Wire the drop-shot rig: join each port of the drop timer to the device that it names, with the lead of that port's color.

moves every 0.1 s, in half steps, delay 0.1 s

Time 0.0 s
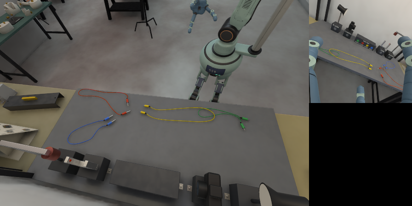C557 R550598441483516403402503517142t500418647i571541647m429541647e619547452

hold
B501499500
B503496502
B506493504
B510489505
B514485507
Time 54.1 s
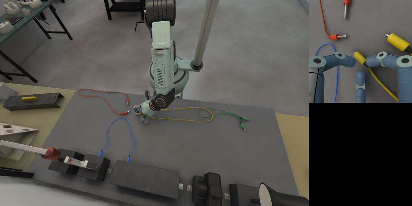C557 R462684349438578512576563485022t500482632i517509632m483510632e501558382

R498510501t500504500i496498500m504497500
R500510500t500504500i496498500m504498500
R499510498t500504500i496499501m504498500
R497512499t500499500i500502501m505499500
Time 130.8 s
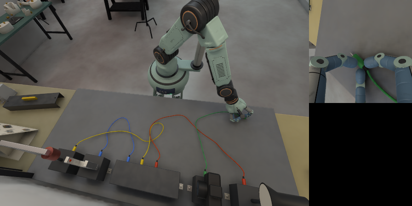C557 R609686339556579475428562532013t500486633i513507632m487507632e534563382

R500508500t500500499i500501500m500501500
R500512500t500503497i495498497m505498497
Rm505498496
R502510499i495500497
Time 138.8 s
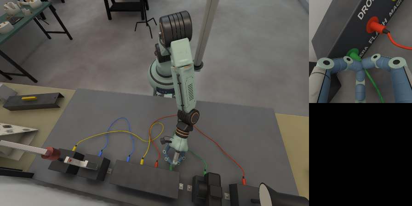C557 R506679276467560427502578563000t500496630i509505634m491505633e512569368

R494502474
R494502470
R493502468
R491504465
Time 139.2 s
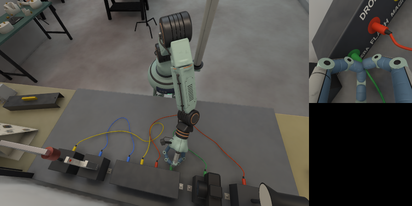C557 R506678275467560428502577563001t500497629i509506633m491507632e512569368

R500504496500500500500
R498504496
hold
R497502493498500501500
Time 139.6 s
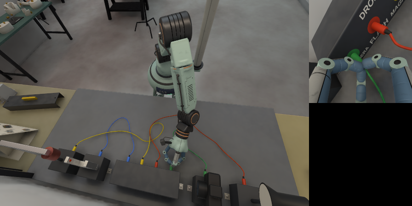C557 R506679275467561428502577564001t500497629i509506634m491507632e512569368

hold
hold
R498502494498500501500
R499502498t500511491m523485479
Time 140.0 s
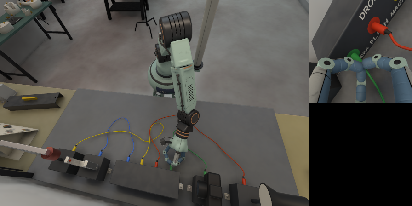C557 R506679275467560427502577563000t500497629i509506634m491507633e512569368

R500502500t500504495i484490484m516489485
R501500502t500491502i498499494m501498495
R502498504t500484503i509506499m490505500
Rt500481504i511509500m488508501
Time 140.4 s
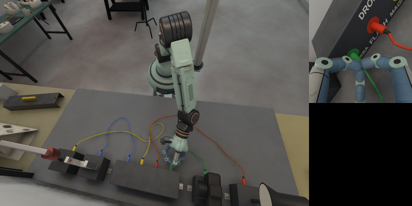C557 R506679275467560427502578563003t500492630i510504631m491504631e512569368

Rt500488502i511508502m488508502
Ri505503501m494504501
Rm499501500
hold
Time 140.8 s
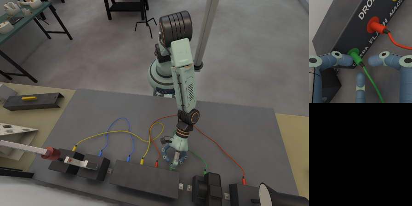C557 R506678276467560427502578563031t500477633i520512633m479512633e512568369

R501498502
R502492506
R504484509
R510474518
R512462528t500495500i505503500m495503500
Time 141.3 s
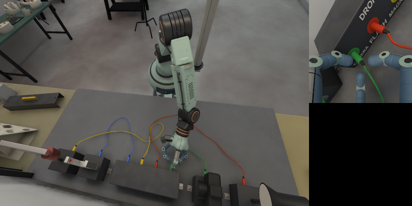C557 R507677277467560427502578563031t500476633i520512633m480512633e512567370

R508452540t500489504i515508509m485508509
R502444551t500486508i514508509
R497436564
R493438570t500494504m497502502
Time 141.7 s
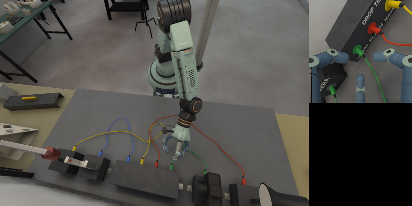C557 R508666285467559427502578563054t500467637i531518640m469518640e511559381

R491446567t500498502
R492454558t500496502
R495466544t500499500
R495478530
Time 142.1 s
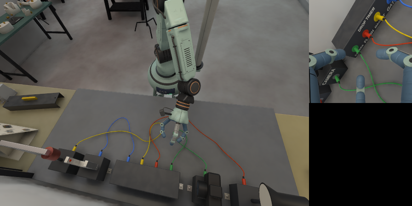C557 R507654300467559427502578562063t500460642i535520642m466520642e507550398

R497488514
R500498504
hold
hold
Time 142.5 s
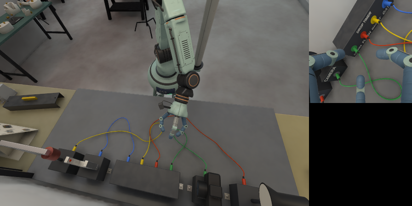C557 R506651304467560427502578563064t500460642i535520642m466520642e505548404

hold
hold
hold
hold
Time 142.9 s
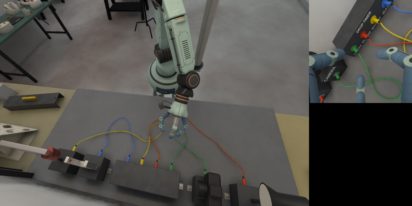C557 R506651304467560427502578563063t500460642i535520642m466520642e505548404

hold
hold
hold
hold
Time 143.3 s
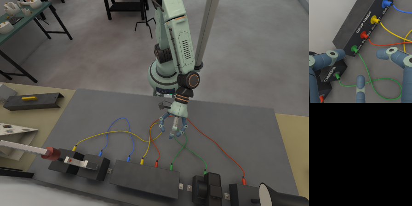C557 R506651304467560427502578563063t500460642i535520642m466520642e505548404

done
